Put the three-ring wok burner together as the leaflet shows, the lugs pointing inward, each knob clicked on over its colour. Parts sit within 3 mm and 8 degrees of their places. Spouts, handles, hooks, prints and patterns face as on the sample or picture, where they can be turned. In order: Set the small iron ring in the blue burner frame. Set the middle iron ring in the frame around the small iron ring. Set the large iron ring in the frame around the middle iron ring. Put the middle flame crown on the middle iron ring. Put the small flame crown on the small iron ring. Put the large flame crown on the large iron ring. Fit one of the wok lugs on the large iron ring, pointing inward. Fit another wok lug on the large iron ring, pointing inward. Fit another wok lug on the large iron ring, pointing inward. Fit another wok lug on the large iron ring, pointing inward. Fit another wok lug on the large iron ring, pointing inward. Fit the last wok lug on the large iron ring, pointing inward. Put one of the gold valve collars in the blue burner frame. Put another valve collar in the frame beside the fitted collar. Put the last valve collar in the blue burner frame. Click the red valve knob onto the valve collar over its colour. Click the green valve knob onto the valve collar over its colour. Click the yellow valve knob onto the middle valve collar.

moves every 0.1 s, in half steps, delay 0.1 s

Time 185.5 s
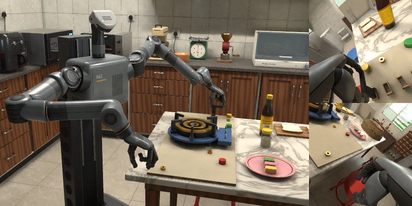C516 R489636516498600500600502506030t517523623i526570625m506570624r487540566e379590533 L602646731500600499400500507030t513485624i526421625m506456570r487459562e499557749

hold
Lt509463489i497537488m500500497r500500497
hold
Lt508464490i497536489m500500497r500499498
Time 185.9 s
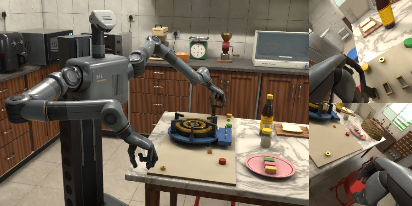C516 R489636516498600500600502506030t517523623i526570625m506570624r487540566e379590533 L602646731500600499400500507030t514485623i526421625m506456567r487459559e499557749

hold
L500496500
L500484500t507464491i497535489m500499499r500499499
L501466498
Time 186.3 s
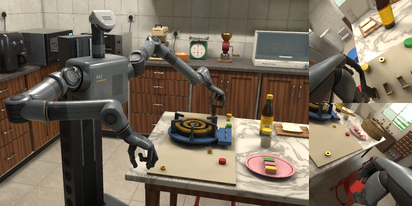C516 R489636516498600500600502506030t517523623i526570625m506570624r487540566e379590533 L602646731500600499400500507031t515486623i526421625m506456564r487459557e499556749

L496448493500504500500
L488440482500512500500t507465491
L475446460500528500500r500499500
L464458441500540500500e466508510
